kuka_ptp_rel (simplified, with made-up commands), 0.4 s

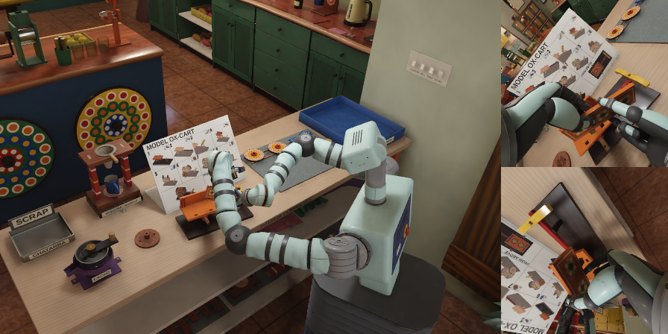R joints 105 24 -87 93 70 -104 -23, 603 26 983, 95 -30 3, 11 28 -95, 29, tips 13 11 105, 13 68 105, 5 38 54. L joints 87 34 -42 73 99 -99 43, 626 43 1006, -11 2 -99, -78 62 10, 3, tips 13 -32 105, 18 -48 105, 3 -48 106. Torso joints 192. Base. Camera -68 1143 2088, 36 -71 -60, -88 -48 4

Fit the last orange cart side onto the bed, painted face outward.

R: GRIP(29.2)
R: SET_thumb({thumb_x -0.5, thumb_y -8.6, thumb_z 0.6})
R: SET_index({index_x 0.0, index_y 8.4, index_z 0.7})
L: GRIP(0.0)
L: SET_thumb({thumb_x -0.9, thumb_y 0.3, thumb_z 0.4})
